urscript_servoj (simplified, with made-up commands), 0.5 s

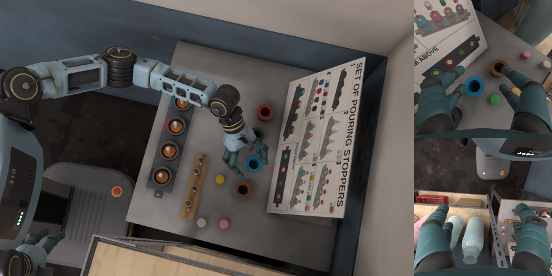R joints 107 42 -54 132 -46 113 -167, 234 -134 348, 0 0 -100, 0 100 0, 112, tips 19 -66 131, 19 66 131, -19 66 131, -19 -66 131. L joints 46 37 -35 73 -103 63 -129, 649 201 89, 44 -55 -71, -77 -63 1, 61, tips 19 39 131, 19 -39 131, -19 -39 131, -19 39 131. Torso joints 686. Base. Camera 573 -37 1295, -5 24 -97, 99 16 -1
right: servoj([1.8595, 0.7394, -0.9443, 2.3116, -0.8063, 1.9711, -2.9061])
right: rq_move(0)
right: set_thumb([0.019, -0.066, 0.131])
right: set_index([0.019, 0.066, 0.131])
right: set_middle([-0.019, 0.066, 0.131])
right: set_ring([-0.019, -0.066, 0.131])
left: servoj([0.8075, 0.6376, -0.6192, 1.2739, -1.7916, 1.1060, -2.2481])
left: rq_move(115)
left: set_thumb([0.019, 0.039, 0.131])
left: set_index([0.019, -0.039, 0.131])
left: set_middle([-0.019, -0.039, 0.131])
left: set_ring([-0.019, 0.039, 0.131])
set_torso([0.686])
set_base([0.000, 0.000, 0.0000])

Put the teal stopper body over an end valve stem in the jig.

right: servoj([1.8591, 0.7402, -0.9437, 2.3119, -0.8051, 1.9704, -2.9060])
left: servoj([0.8371, 0.5862, -0.6386, 1.1583, -1.8298, 1.0495, -2.2626])
set_base([0.000, 0.000, 0.0002])
